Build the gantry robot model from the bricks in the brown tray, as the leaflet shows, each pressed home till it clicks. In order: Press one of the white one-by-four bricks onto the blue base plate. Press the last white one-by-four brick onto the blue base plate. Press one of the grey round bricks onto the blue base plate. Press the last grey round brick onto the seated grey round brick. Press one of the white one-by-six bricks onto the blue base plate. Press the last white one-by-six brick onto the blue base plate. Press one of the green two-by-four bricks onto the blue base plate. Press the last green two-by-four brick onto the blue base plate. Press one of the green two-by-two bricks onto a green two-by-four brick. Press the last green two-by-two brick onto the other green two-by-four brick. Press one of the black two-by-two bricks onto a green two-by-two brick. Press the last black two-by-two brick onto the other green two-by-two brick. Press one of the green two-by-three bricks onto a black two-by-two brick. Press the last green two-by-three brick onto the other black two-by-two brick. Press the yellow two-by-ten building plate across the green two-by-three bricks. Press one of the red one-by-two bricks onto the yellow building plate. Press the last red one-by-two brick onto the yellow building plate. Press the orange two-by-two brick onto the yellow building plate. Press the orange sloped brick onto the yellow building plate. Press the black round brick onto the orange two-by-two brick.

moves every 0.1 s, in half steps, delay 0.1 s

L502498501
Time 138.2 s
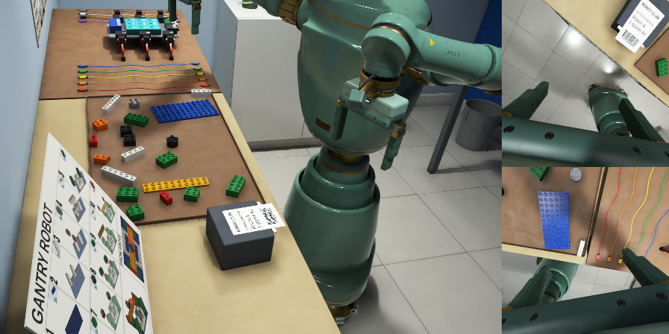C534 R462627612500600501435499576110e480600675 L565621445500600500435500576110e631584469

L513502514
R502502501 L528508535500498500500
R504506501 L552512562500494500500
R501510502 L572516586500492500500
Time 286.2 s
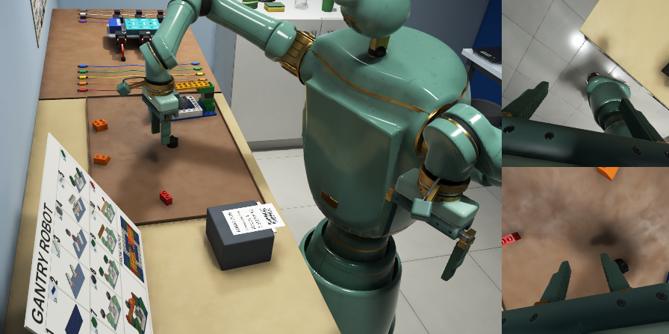C534 R461665509500600502443498582047e475594578 L580634392501600500434501575110e649600382

R528524381496492501500e477496386
R528524383496492501500e486502388
R522524404e493508405
R515524432498496500500e497516430
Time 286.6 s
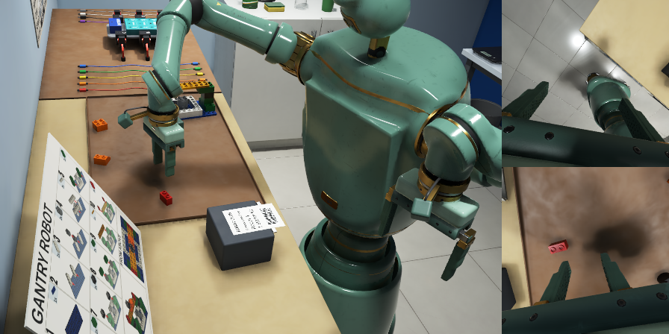C534 R468672481500600501438499578047e470594548 L580634391501600500434501575110e649600382

R509514461
hold
R498500498498500502500
R498500500
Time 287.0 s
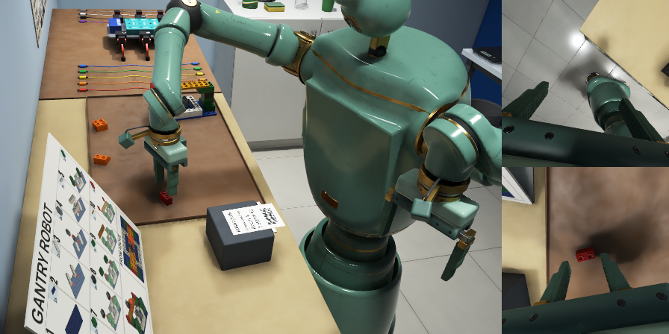C534 R469674474501600501437500577047e470595543 L580634392501600500434501575110e649600382

hold
R502512502500498500500
R502526502500494500500
R502530502
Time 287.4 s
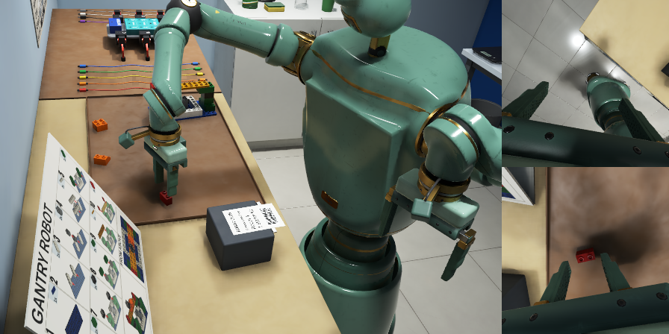C534 R469675474500600500436500577047e470596543 L580634392500600500434500575110e649600382

R500524502
R500516500
R500510500
hold
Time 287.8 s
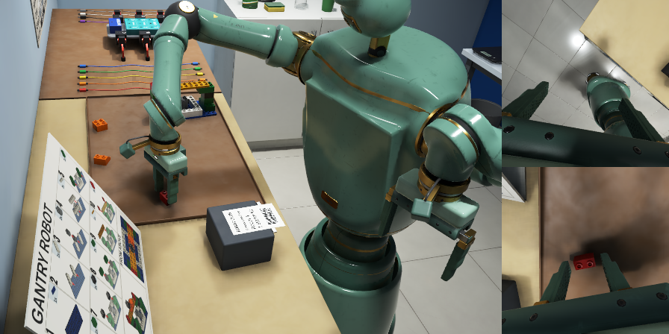C534 R469681474500600500435500576047e469598542 L580634392500600500434501575110e649600382

hold
R502498500500500500460
R502498500500500500460
R502498500500500500466
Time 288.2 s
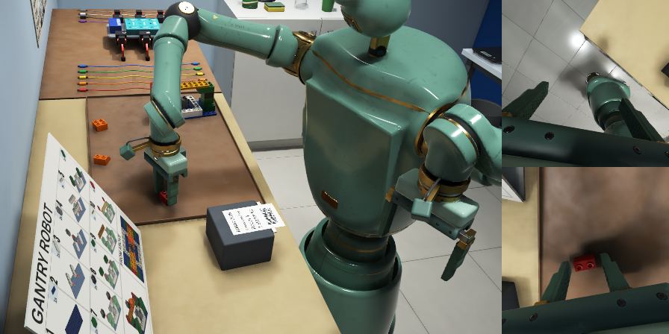C534 R469682474500600500435500576034e469599542 L580634392500600500434501575110e649600382

hold
R500500500
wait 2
R503486525
R504474554500502500500e499488559
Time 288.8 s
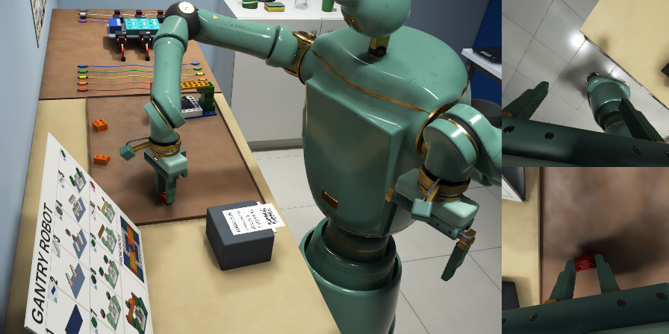C534 R469682474500600500435500576030e469599542 L580634391501600500434501575110e649600382

R506470587500506500500
R508472609500508500500
R512472622500508500500
R513472627502508498500e532508634
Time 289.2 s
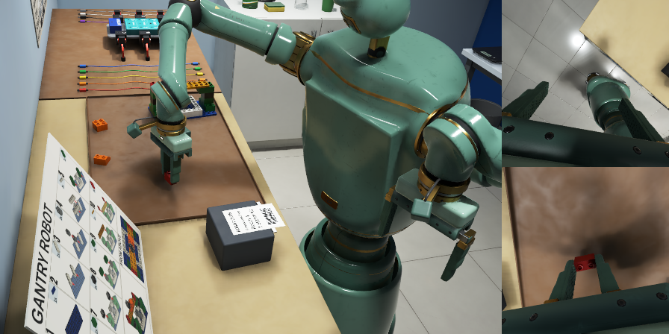C534 R470676491499600499437500578030e470595560 L580634391500600500434500575110e649600382

R513472627504506499500
R515472627502508498500
R517472627502508498500
R519474628504508499500
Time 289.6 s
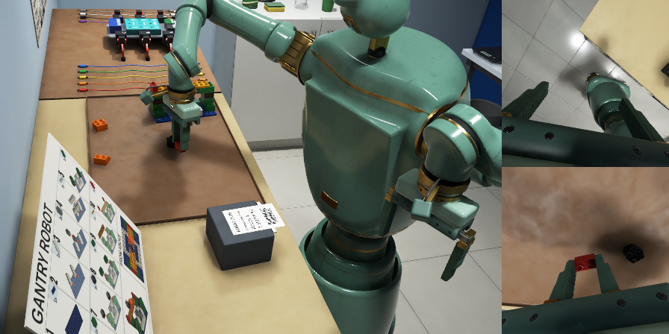C534 R473670518500600499442501581030e480600590 L580634391500600500434500575110e649600382

R521474626504508499500
R521474628504508499500e598630584
R521476628504508499500e602604562
R522474630504508499500e610560553
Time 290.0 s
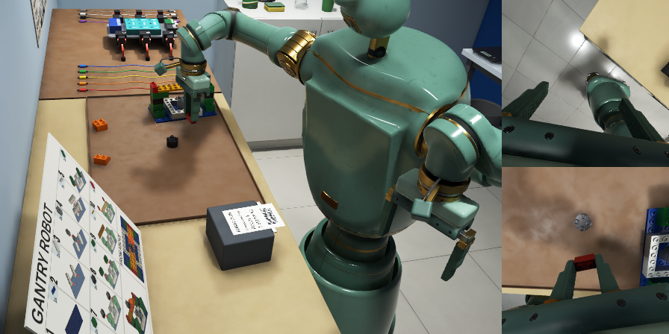C534 R477663545500600498446501584030e500624613 L580634392500600500434500575110e649600382

R522472630504508499500e615518550
R524472631504508499500e616486544
R524472631504508499500e617474536 Le496502499
R523474624504508501500e606470522
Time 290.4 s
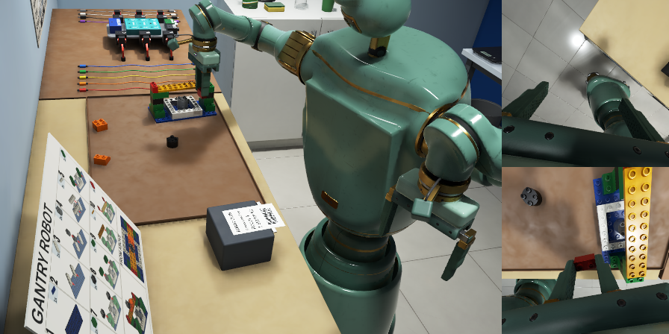C534 R481658572500600498451502587030e525631624 L580634392500600500434500575110e649600382

R522482600504506501500e581480511
R517492572e556490504
R509506540e529498499
R501516514e511502498
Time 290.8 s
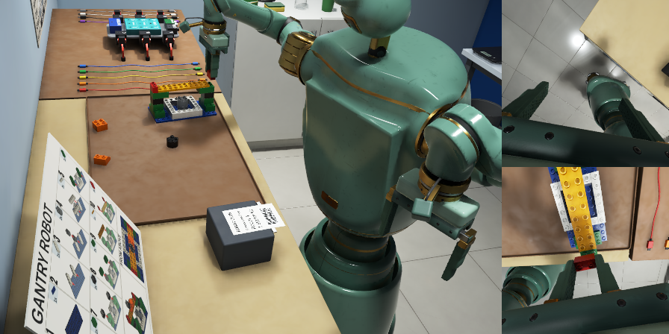C534 R485654593500600499455501589030e544628627 L580634392500600500434501575110e649600382

R500512502
hold
hold
R502500500
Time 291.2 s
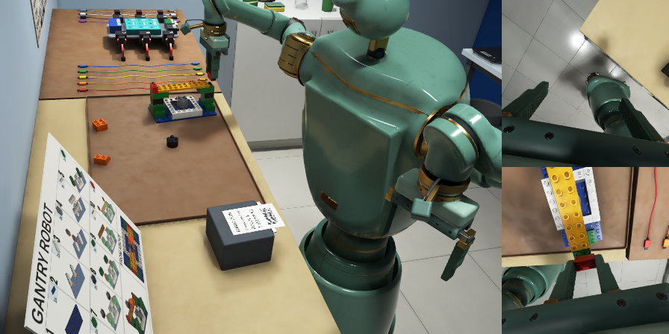C534 R486656595500600500455500589030e545628627 L580634392500600500434500575110e649601382

R500502498500502500500
R499506494
R500512490502502498500
R500512492
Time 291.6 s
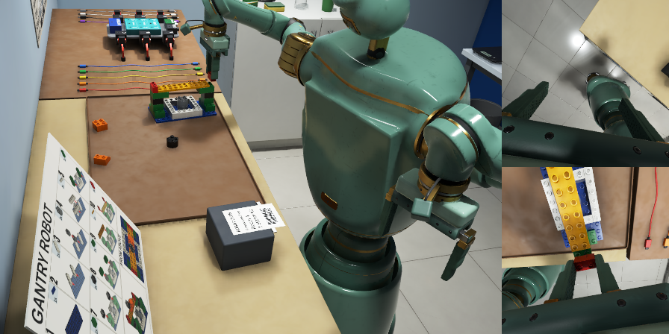C534 R486657594500600500456500590030e545629627 L580634392500600500434501575110e649601382

R498510498
R498506500
R498502500
R498502498
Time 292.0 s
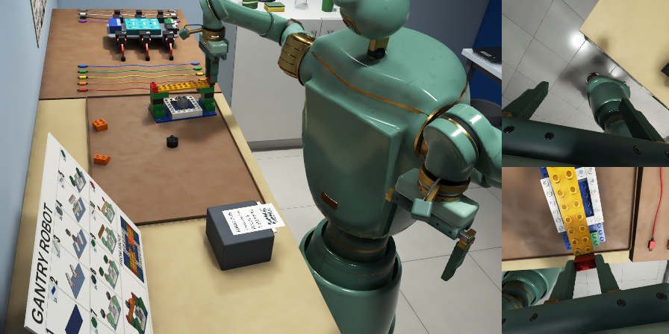C534 R485659593501600501456499590030e544630627 L580634392501600500434501575110e649601382

R500504500
R500508500
R500512500
R500518500
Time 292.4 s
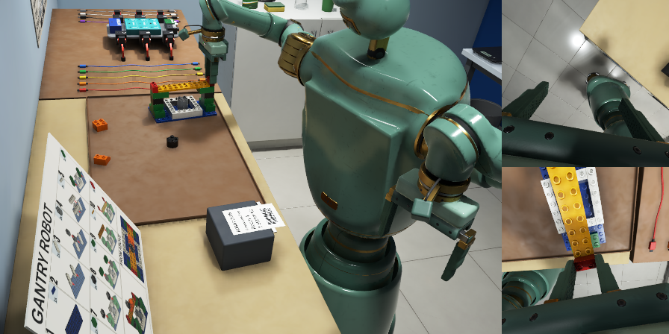C534 R485660593500600501456499590030e544630627 L580634392500600500434501575110e649601382

R502520500
hold
hold
R500514500
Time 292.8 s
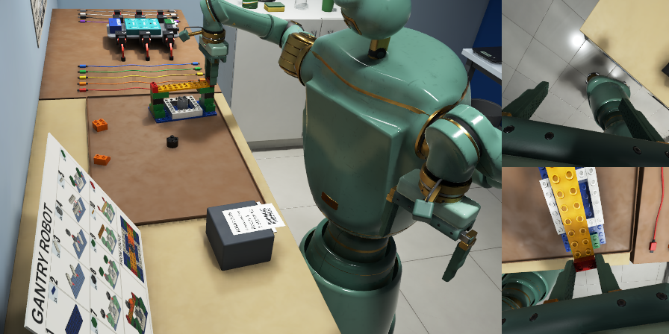C534 R485661593500600501456499590031e544631626 L580634391500600500434500575110e649601382

R500508500
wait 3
R500500500500500500500
hold
hold
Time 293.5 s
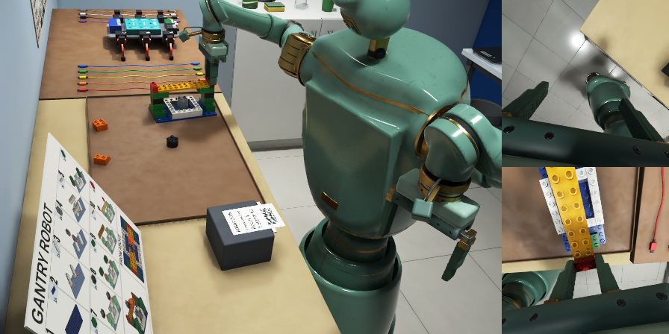C534 R485661593500600501456499590030e544631626 L580634392500600500434501575110e649601382

hold
R500500500500500500515
R500500500500500500508
hold
hold
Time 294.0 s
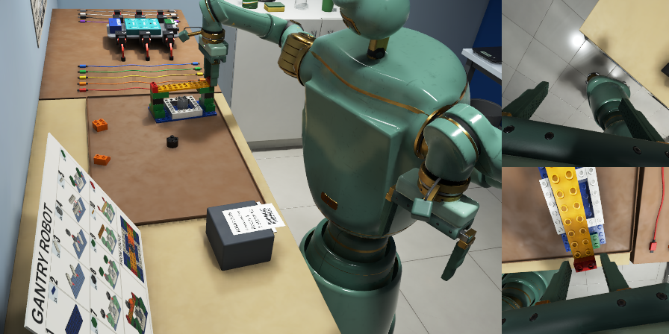C534 R485661593500600502456499590038e544631626 L580634392500600500434501575110e649601382

R500490502
R502466502498500500500
R493456495
R471472482500496500500
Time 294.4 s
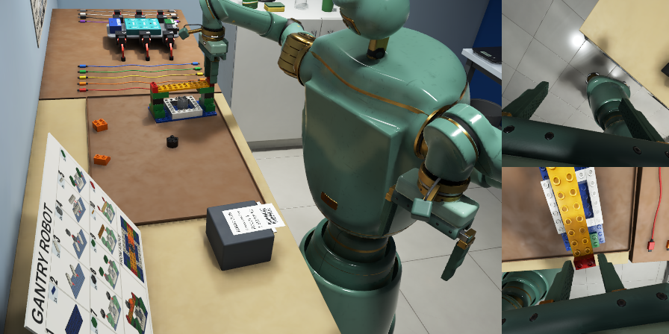C534 R485658593500600501456499590038e544628627 L580634392501600500434501575110e649601382

R443490467500494500509
R415498452500492500500e395492484
R397498440498490500500e371502470
R386498434498490500500e369498459
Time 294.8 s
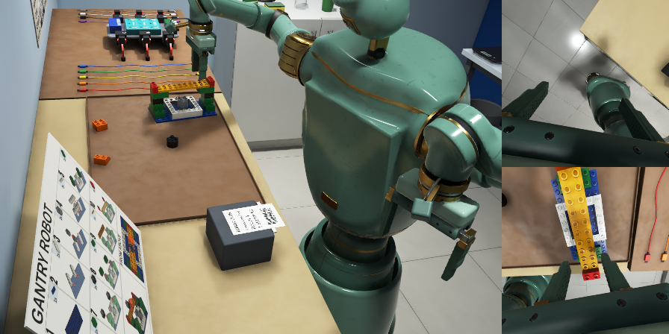C534 R473654586501600501452500588047e529623626 L580634392500600500434501575110e649601382

R386500434500490502500e384486448
R385508432500490502500
R385512432499490504500
R384518434499490504500
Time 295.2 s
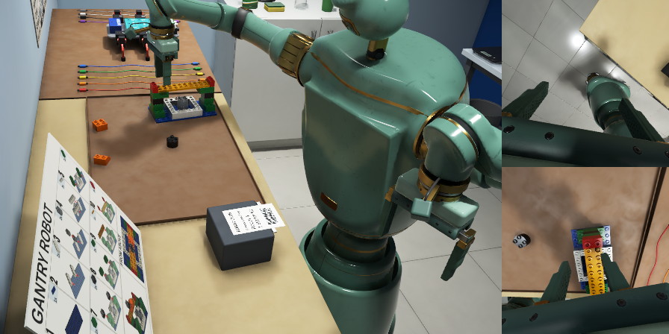C534 R449655571502600500446501584047e503620615 L580634392500600500434501575110e649600382

R384530434499490504500e417448423
R386550434499490504500e423450412
R397564442499490506500e432458406 Le500500500
R419572456499492506500e445476414
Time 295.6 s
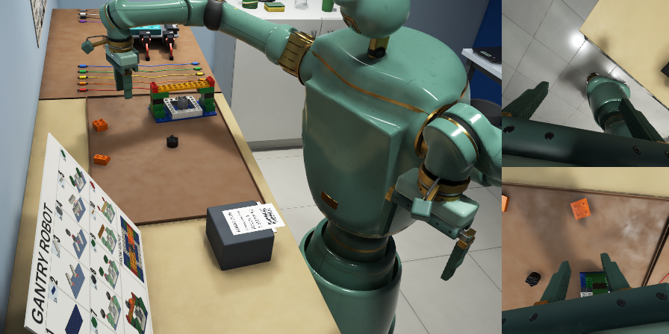C534 R422664555503600500439501579047e480607592 L580634392501600500434501575110e649600382

R444560473499494506500e465494438
R474532489e483500470
hold
hold
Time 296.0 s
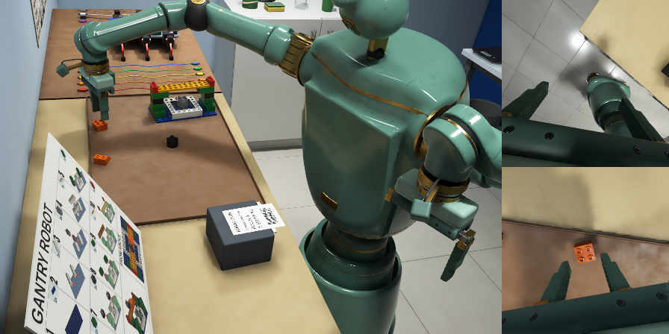C534 R412674550501600500436501577047e475606583 L580634391501600500434501575110e649600382

R500500502
R498506500
R498520500500496500500
R498530498
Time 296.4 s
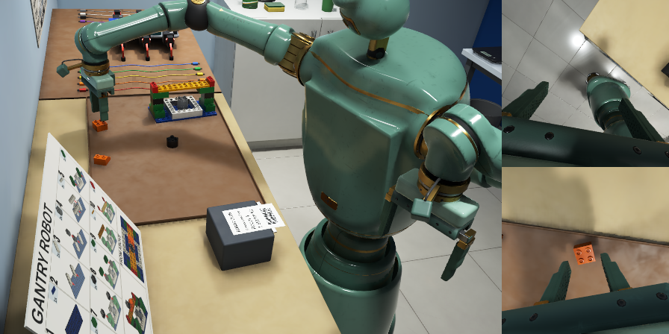C534 R412674550500600500436500577047e475606583 L580634392501600500434501575110e649600382

R498530498e494502489
R500524500
R500514500500498502500
R502508502
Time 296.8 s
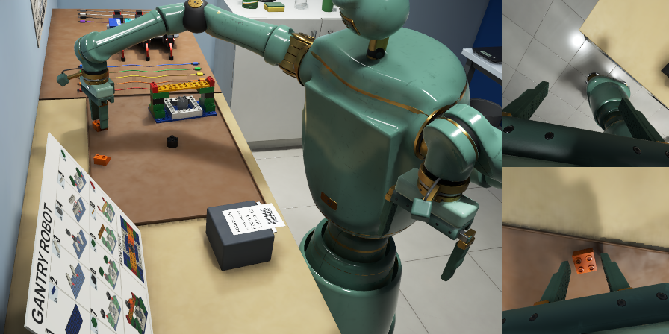C534 R411681549500600500435501576047e474607581 L580634391501600500434501575110e649600382

hold
hold
R500498500500500500460
R500500500500500500460
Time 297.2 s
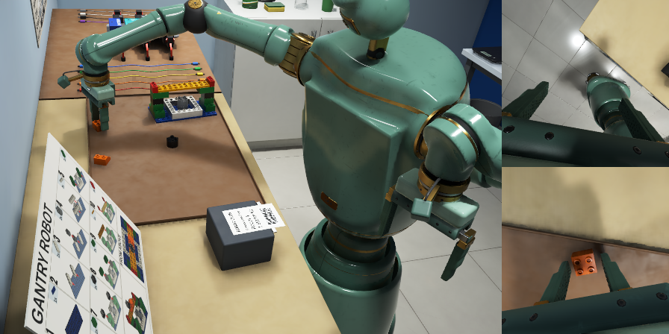C534 R411682549500600500435500576047e474607581 L580634392501600500434501575110e649600382

R500500500500500500460
R500498500500500500490
R502498500500500500490
R502498500500500500490
hold
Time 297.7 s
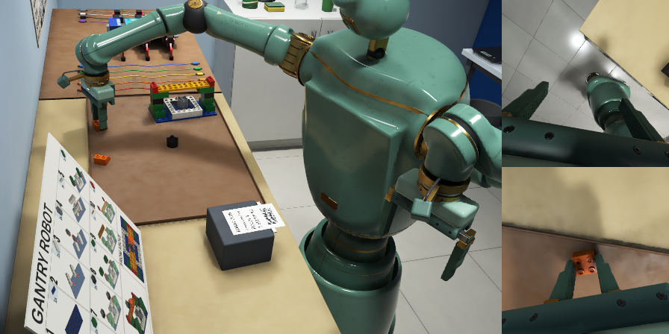C534 R411682549500600500435500576030e474607581 L580634392501600500434501575110e649600382

R500500500
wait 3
R522464512500504500500
R546428527500506500500
R573412544500508500500
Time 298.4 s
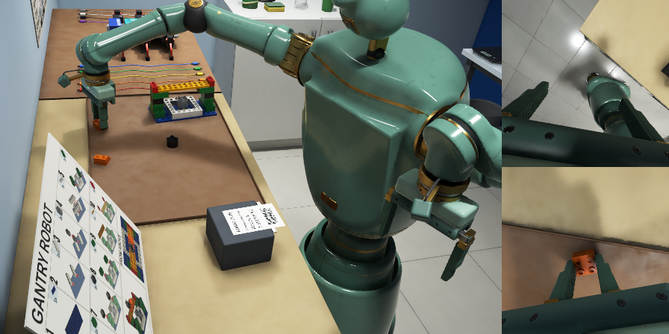C534 R413679550500600500435500576030e475606584 L580634391501600500434501575110e649600382

R593414556501512496500
R603418560499514496500
R607420561499514494500
R606434563501512494500e559590554
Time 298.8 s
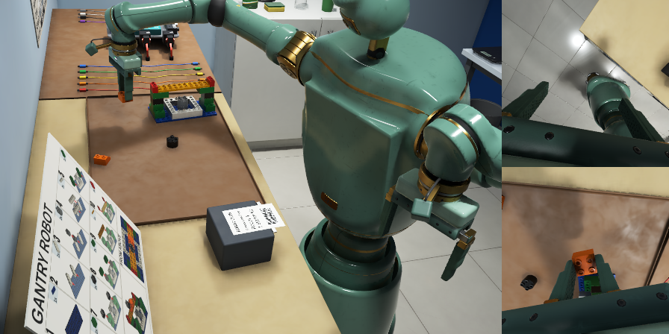C534 R434658563498600499443500582030e494615609 L580634392501600500434500575110e649600382

R604452564503512494500e559578542
R601474568503514496500e570550542
R596492565503514496500e581516546
R580512552503512496500e578506539
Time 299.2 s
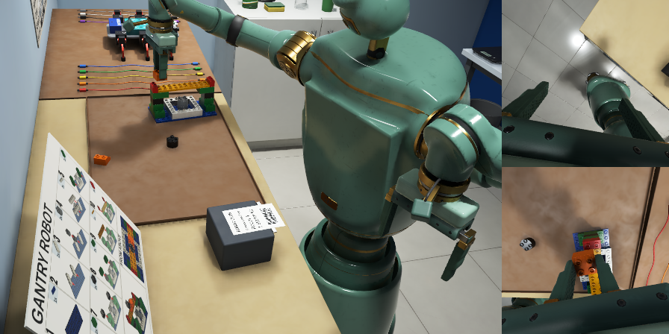C534 R455649576498600499451500587030e510628618 L580634391501600500434500575110e649600382

R558530535502508498500e566514527
R529532518e540512514
R511524508
hold
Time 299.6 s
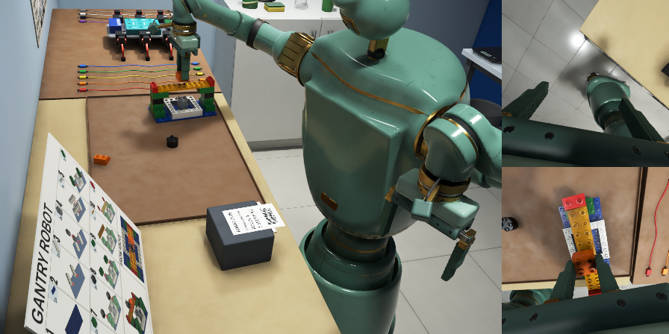C534 R465654583499600500455500589030e519630622 L580634392501600500434500575110e649601382

R500502500
hold
hold
R500504502502502500500
R501508504
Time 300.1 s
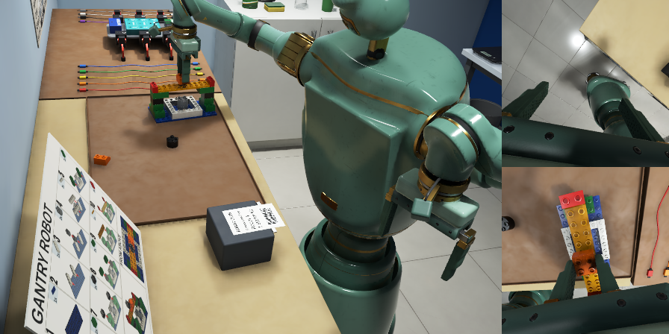C534 R465656583500600500455500589030e519631622 L580634392501600500434501575110e649601382

R501508504e507496503
R500506502
R500506502
R500506500
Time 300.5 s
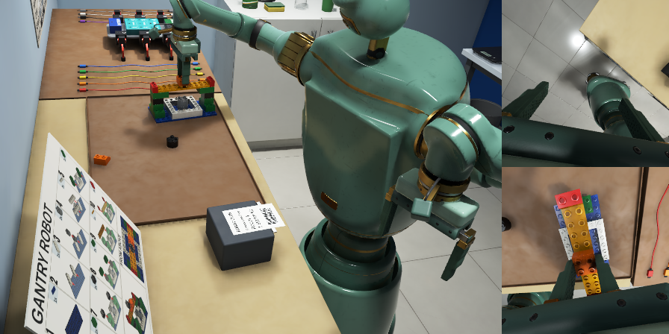C534 R465658584500600501456499590030e520631622 L580634392500600500434501575110e649600382

R500508500e506496503
R502512500e507494503
R502518500e508508501
R500522500500500500500e504512499
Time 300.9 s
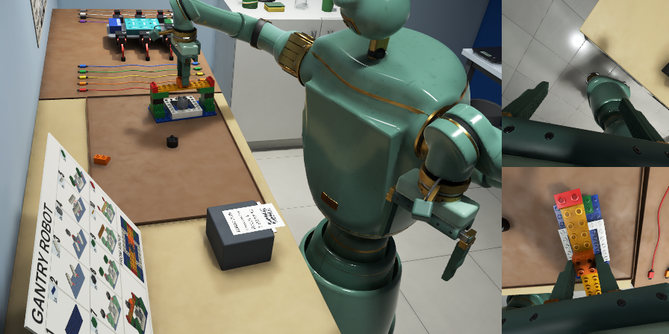C534 R465659583499600501456499590030e521630623 L580634391500600500434500575110e649600382

R500520500
hold
R502512500
R502506500
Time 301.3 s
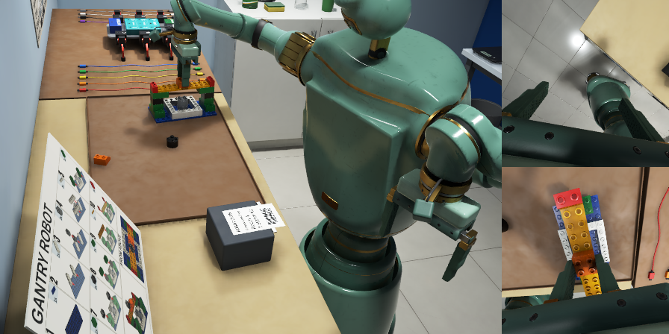C534 R465660583498600501456498590031e521631623 L581634391500600500434500575110e649600382

hold
hold
hold
R500500500500500500500
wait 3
R500500500500500500515
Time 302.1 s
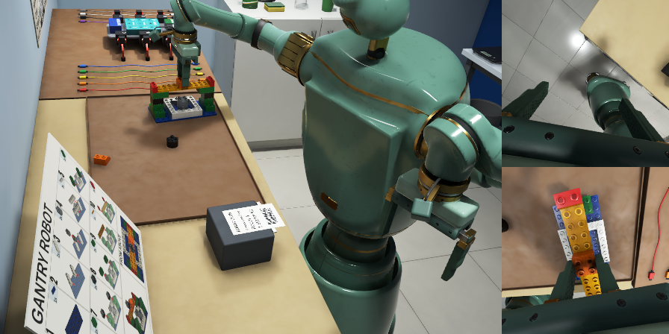C534 R465660583498600501456498590030e521631623 L580634392501600500434501575110e649600382

R500500500500500500508
hold
hold
R502488500
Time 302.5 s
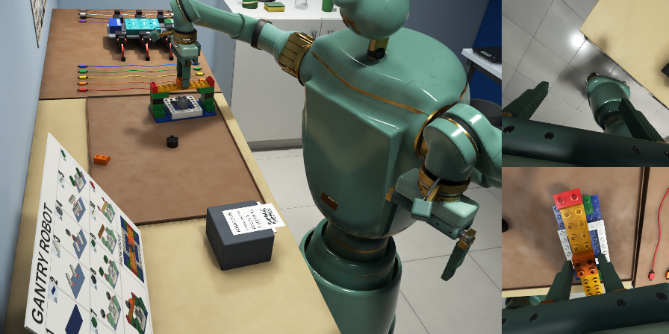C534 R465660583498600501456498590038e521631623 L580634392501600500434501575110e649600382

R502462500500500498500
R497454493500498498500
R486474475500490500500
R472496452500482500509
